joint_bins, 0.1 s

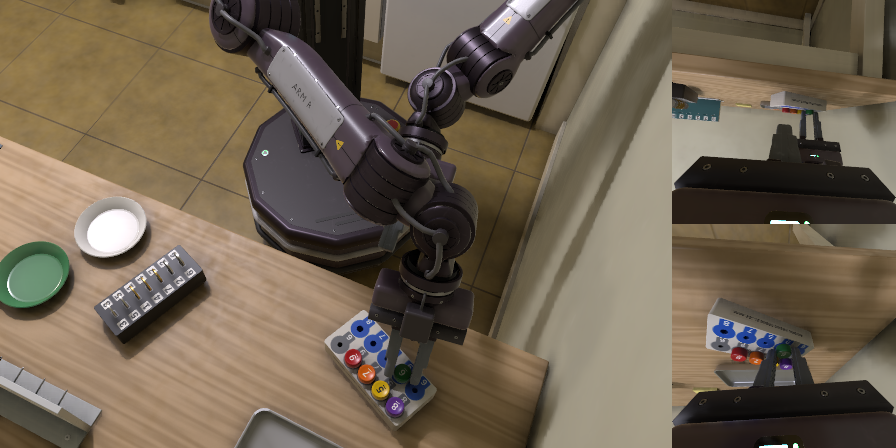R joints 68 -1 -42 30 -31 -68 89, 775 -128 49, 45 -28 -85, 53 85 0, 21. L joints 93 17 -127 94 8 -37 108, 615 -99 80, 75 -55 -37, 59 81 0, 0. Torso joints 681. Camera 970 -268 766, -50 14 -86, 26 96 0

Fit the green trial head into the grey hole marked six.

128 128 128 128 128 128 128 28 128 128 128 128 128 128 128 3 128
